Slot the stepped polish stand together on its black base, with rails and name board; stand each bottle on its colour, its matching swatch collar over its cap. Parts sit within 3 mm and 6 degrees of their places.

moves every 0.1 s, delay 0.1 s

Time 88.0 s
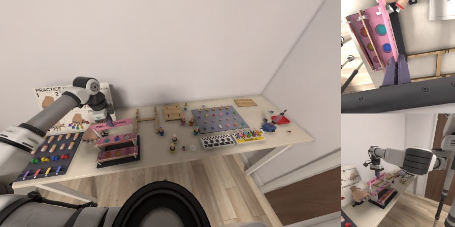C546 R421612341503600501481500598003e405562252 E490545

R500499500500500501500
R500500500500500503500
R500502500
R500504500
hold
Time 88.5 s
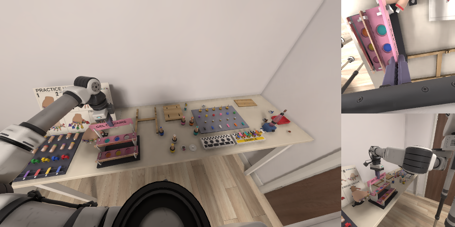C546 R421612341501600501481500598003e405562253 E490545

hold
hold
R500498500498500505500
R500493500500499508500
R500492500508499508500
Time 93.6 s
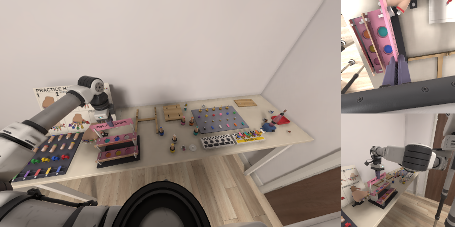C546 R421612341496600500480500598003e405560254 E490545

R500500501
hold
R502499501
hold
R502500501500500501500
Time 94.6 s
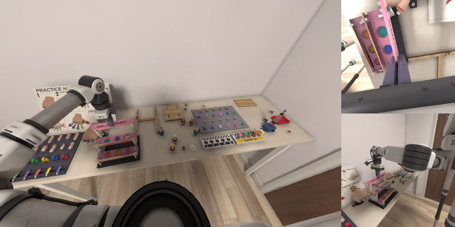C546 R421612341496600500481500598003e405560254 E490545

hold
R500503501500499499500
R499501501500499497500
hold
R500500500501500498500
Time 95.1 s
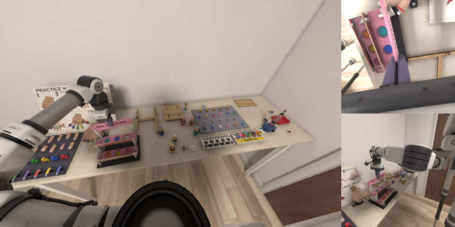C546 R421612341498600499480500598003e405560254 E490545

R500500500
hold
R500500500500500500500
R500501500500500502500
R500502500
R500504500
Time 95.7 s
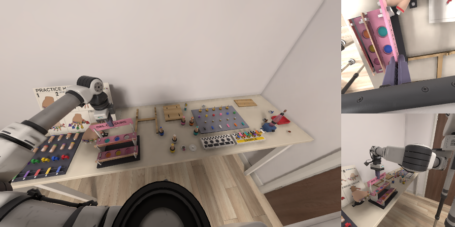C546 R421612341497600500481499598003e405560254 E490545

hold
hold
R500499500498500505500
R500493500499500507500
R500492500508499508500
R500494500518499506500
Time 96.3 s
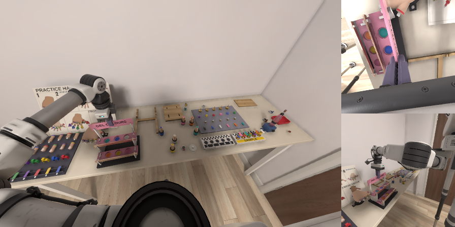C546 R421610341490599503480495598003e405558252 E490545

R500497498524500505500
R500499498522500505500
R501502499514500503500
R501505500
R501505499
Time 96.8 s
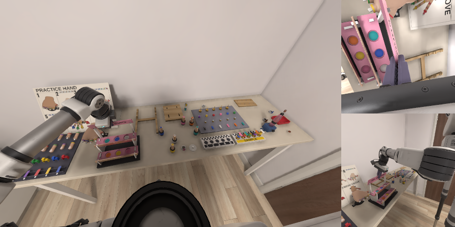C546 R421610341483593532482466592003e404563237 E490545

R500504498
R500502497
R501502497498500500500
R501503497491500498500
R500504498484500497500
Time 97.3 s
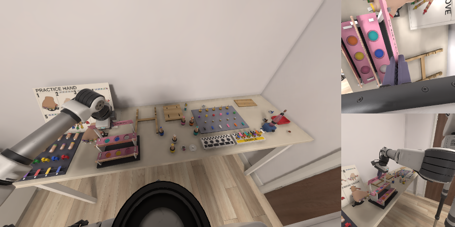C546 R422611340484594531482466592003e404563236 E490545

R499504500480500496500
R499504501481500496500
R500503501485500497500
R500503500490500499500
R500502500494500499500
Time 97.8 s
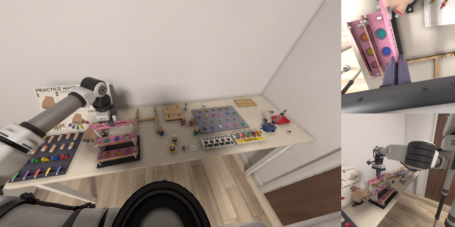C546 R421612341489599504480494598003e405558251 E490545

R499502500495500499500
hold
R500501500
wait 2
R500502500
R500504500
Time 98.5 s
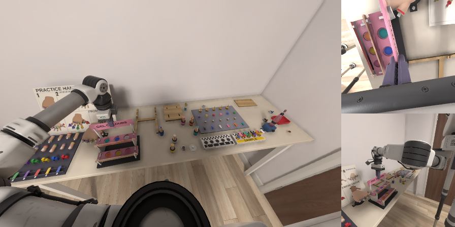C546 R421612341491600498480500598003e406557255 E490545

R499505500
R499506500
R499507500
R500507500
hold
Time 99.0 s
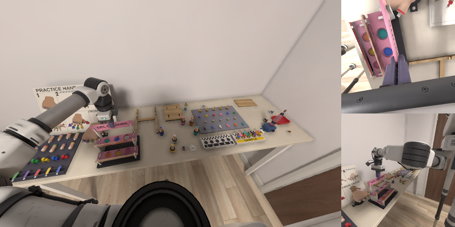C546 R421614341490599498480500598003e406558255 E490545

hold
R500500500
hold
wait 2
R500500500500500500513
hold
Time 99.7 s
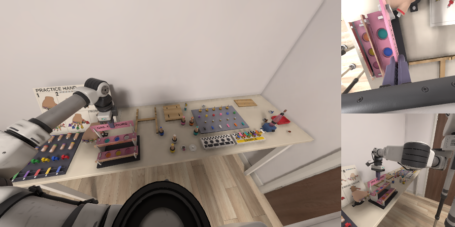C546 R421615341490599498480500598003e406558255 E490545

hold
hold
hold
hold
R500494500
R501478500
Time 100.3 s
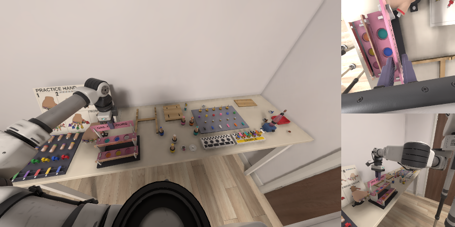C546 R421615341490599498480500598016e406558255 E490545

R508465502500503500503
R526461505500509499500
R545472507499515498506
R559494509499519498500
R565514510500521497504
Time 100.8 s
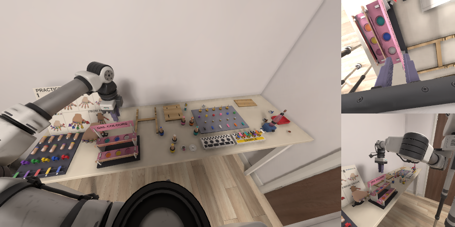C546 R434600343491600499495501600022e408551259 E490545

R568523511500521496500
R567524510499521496504
R567523510499522497500
R566525509500521497503
R563530509500520497500
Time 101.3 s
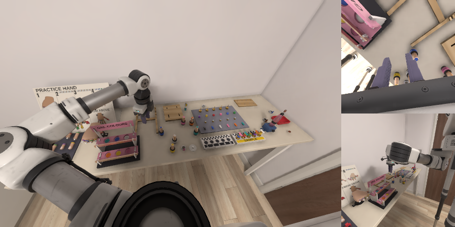C546 R468611348496600500533501594033e412556277 E490545

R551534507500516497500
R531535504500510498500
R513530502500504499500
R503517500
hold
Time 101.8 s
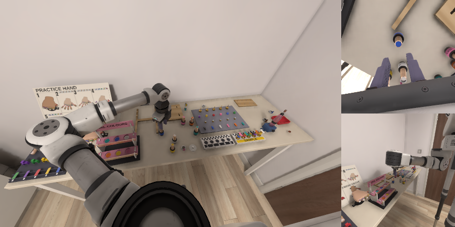C546 R487627351499600500551500586033e418565292 E490545

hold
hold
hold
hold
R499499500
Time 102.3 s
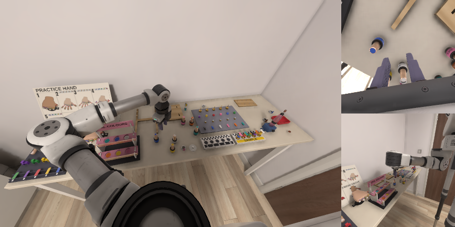C546 R487628350500600500551500586033e418565292 E490545

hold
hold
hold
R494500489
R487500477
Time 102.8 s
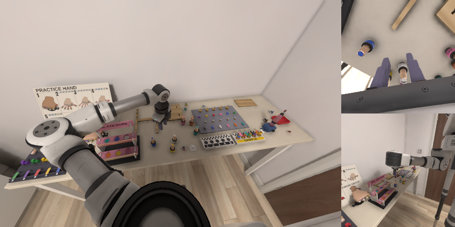C546 R486627350500600500551500586033e418565292 E490545

R481500467
R480501464
R483501468500501500500
R487500476
R493500487
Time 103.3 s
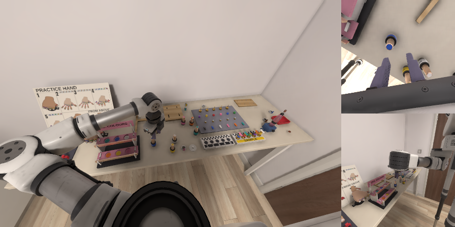C546 R477628334500600501552500586033e410565276 E490545

hold
hold
hold
R493508504
R486517507
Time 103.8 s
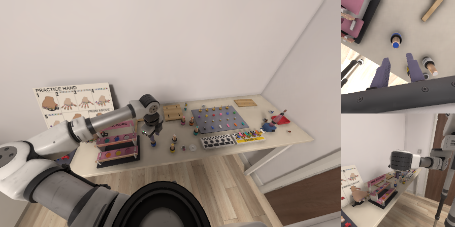C546 R476628332499600500552500586033e409565273 E490545

R487522507e496516495
R492521504500500500497
R497520502
R499517501500500500500
R500511500
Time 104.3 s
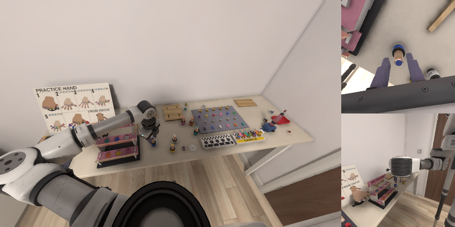C546 R471639335500600500552500586032e408572272 E490545

hold
hold
R500500500500500500481
R500500500
hold
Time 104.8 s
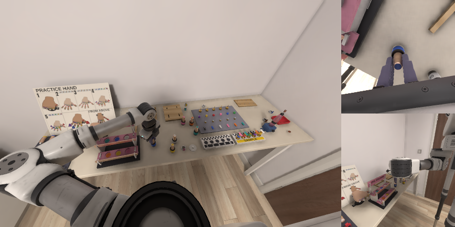C546 R471640335500600500552500586017e408572272 E490545

hold
R500500500500500500493
R500500500500500500504
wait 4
R500482500
R499462500
R493446500500502500500
R484441500500505500500
R467448500500511500500
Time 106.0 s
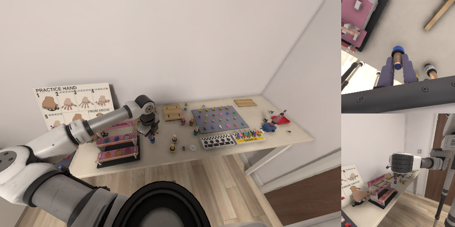C546 R470627335500600500552500585017e408565270 E490545

R451461499500517500500
R438480498500521500500
R433496497499522500500e493515468
R432506497499523501500
R435509497500522501500
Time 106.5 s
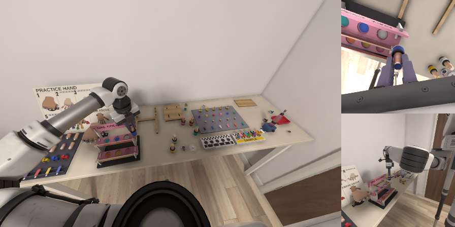C546 R445611334501600500575499566017e405563255 E490545

R449513498500517501500
R467515499500512501500
R484511500
hold
hold
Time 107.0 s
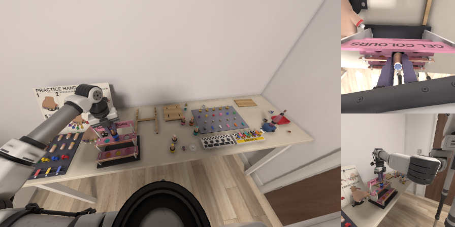C546 R423616333500600500590500544017e404569246 E490545

hold
hold
hold
R501500500
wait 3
R500507500
R499513500
R499514500
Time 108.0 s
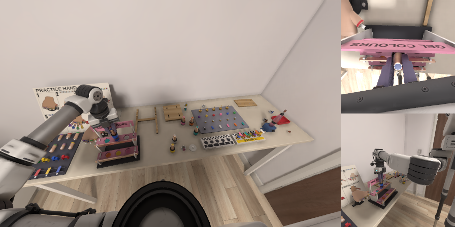C546 R423617334500600500590500544017e404569247 E490545

R499510500
R500505500
hold
hold
R500500500
hold
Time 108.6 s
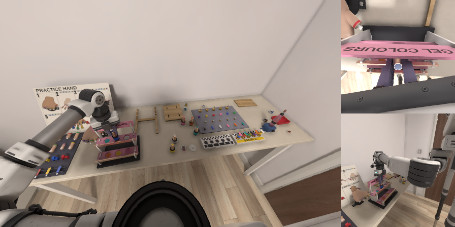C546 R423621334500600500590500544017e403571247 E490545

hold
hold
R500501500500500500510
R500501500500500500506
hold
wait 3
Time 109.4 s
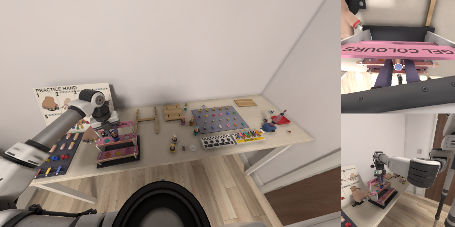C546 R423621334500600500590500544023e403571246 E490545

R500493500
R500478500
R504462502
R514451506
R529454512500501500503e506466520
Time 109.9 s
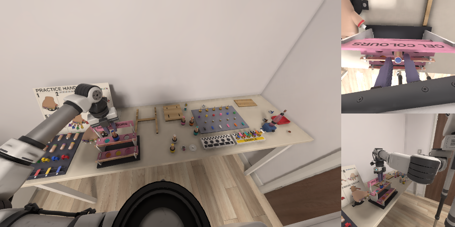C546 R424613334500600500590500544023e404567247 E490545

R546474518e507473529
R558495522
R562510524
R561516524500501500505
R561519524
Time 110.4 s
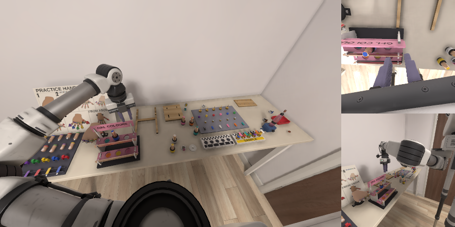C546 R450604344499600499590501543028e409557268 E490545

R561518524
R562518524
R561518523500501499503
R561519523
R561519523
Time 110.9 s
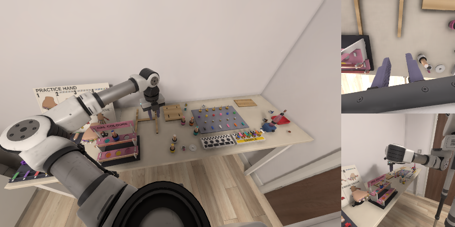C546 R479612355499600499591501542031e418558289 E490545

R561519524
R560518524
R560517523501501500500
R553518520501501500503
R539519515
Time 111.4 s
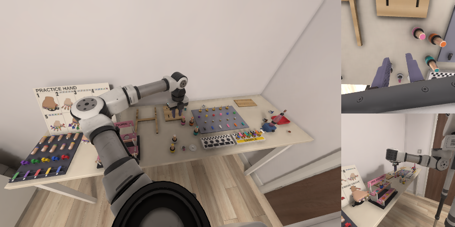C546 R513622368500600500591501541031e443563317 E490545

R523517509
R510510504
hold
hold
hold
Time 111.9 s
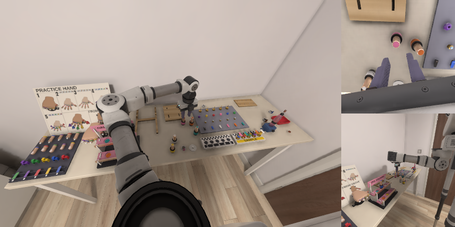C546 R522628371500600500591500541034e448565321 E490545

hold
R496508508
R494516515
R494521515
R496521509500501500497
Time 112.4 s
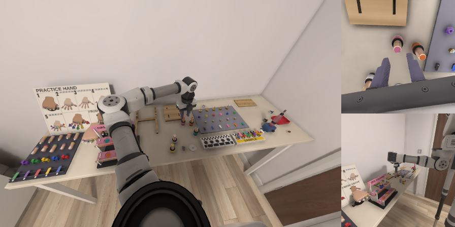C546 R520631374500600500591500541034e448567321 E490545

R498520504
R500517501
R500511500
hold
hold
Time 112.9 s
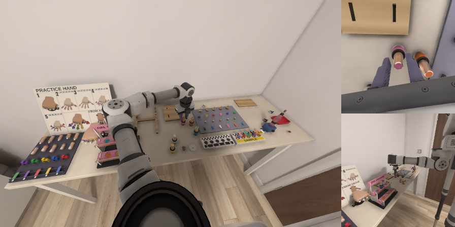C546 R519640377500600500591500540031e449572322 E490545

R500499500500500500480
hold
hold
hold
R500500500500500500493
hold
R500500500500500500504
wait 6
R499483499
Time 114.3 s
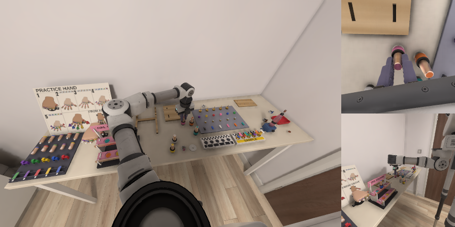C546 R519640377500600500591500540017e449572322 E490545

R495467496
R480461486500501500500
R463467475500503500500
R452475468500504500500
R448480464499504500500
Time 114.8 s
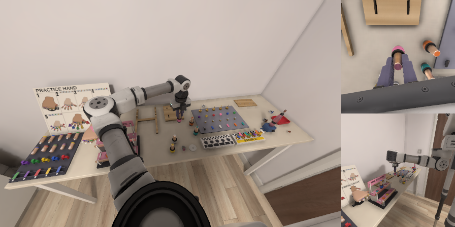C546 R507624368500600501593500537017e436563312 E490545

R447482463499504500500
R447483463499504500500
R447483464499504500500
R446483463499504500500
R446483463500504500500
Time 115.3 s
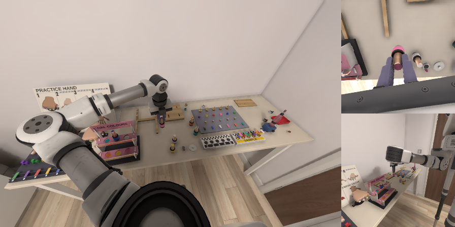C546 R482616351500600500595500531017e419559292 E490545

R447483463500504500500
R447483463499505500500
R446485463499505500500
R446493463499504500500
R449505465500504500500
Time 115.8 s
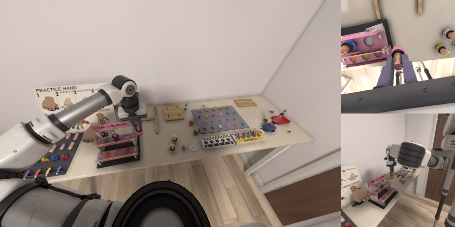C546 R454608332500600500597500523017e407558260 E490545

R459526472500503501500
R472543480499502501500
R486545490
R495536496500501500500
R499520499
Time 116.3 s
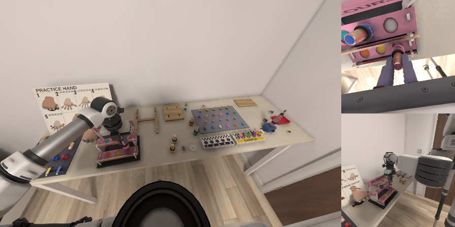C546 R439624321500600499598500519017e404568239 E490545

R500507500
hold
hold
R499507500
R499513499501499500500
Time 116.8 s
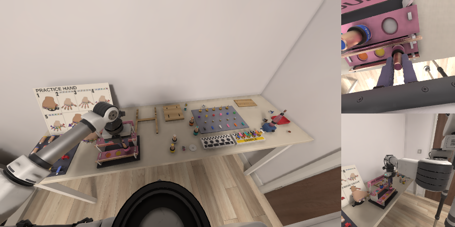C546 R439628321500600499598500519017e404571239 E490545

R499514499
R500511499
R500506500
hold
hold
R500500500
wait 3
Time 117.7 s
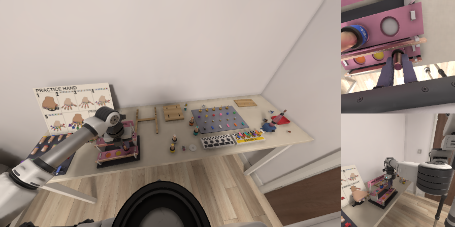C546 R438633321500600500598500520017e404573238 E490545

R500500500500500500510
R500500500500500500506
hold
hold
hold
hold
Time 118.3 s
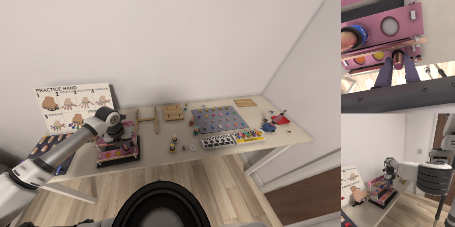C546 R438633321500600500598500520023e404573238 E490545

R500494500
R500479500
R505463503
R518454510500499500500
R533459518500497500503
R548478525500496500500
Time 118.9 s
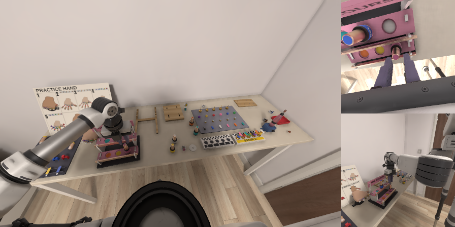C546 R441620322500600501598500520023e404567241 E490545

R557496529500495500500
R560506530500495500500
R560508530499494499505
R560508530500495499500
R560508531500495500506
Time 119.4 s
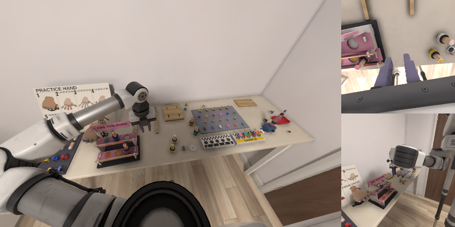C546 R472616338500600500595500530024e411560277 E490545

R560508531500495500500
R560508531500495500500
R560508530501495499500
R559508530501495499503
R559508530501494500500
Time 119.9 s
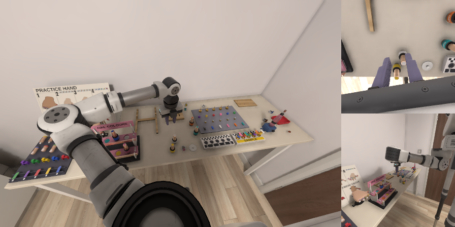C546 R500620352499600500593501537029e427559302 E490545

R559509530500495500500
R558508530500495500500
R551510527501495500500
R538513520
R523514512501498499500
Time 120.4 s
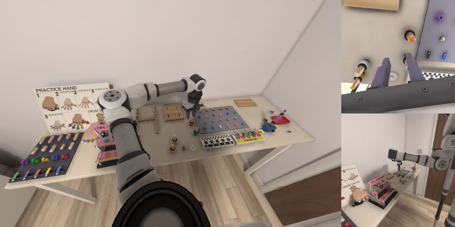C546 R530624367499600500589501546032e453562323 E490545

R509508506500499499500
hold
hold
hold
hold
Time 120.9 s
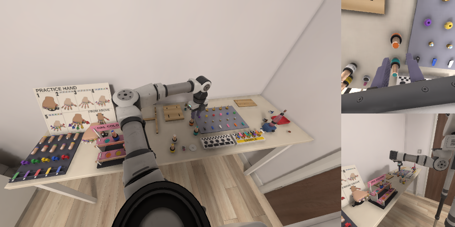C546 R536628370500600500588500548032e459564326 E490545

R496509507
R492517513
R492522512
R495521507
R498520503
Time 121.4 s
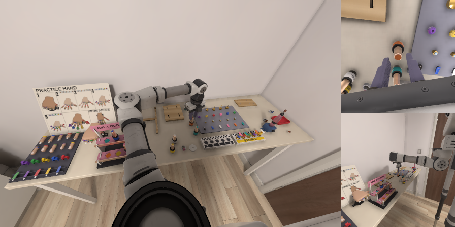C546 R534634374500600500588500548032e458567326 E490545

R500518501
R500511500
R500504500
hold
R500500499500500500479
R500500500
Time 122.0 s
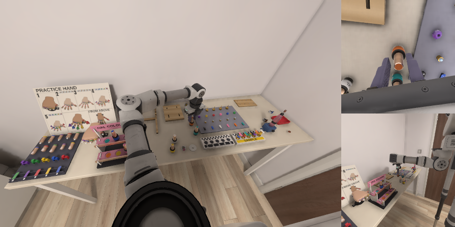C546 R534640375500600500588500548032e459571327 E490545

hold
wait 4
R500500500500500500493
hold
hold
R498482499
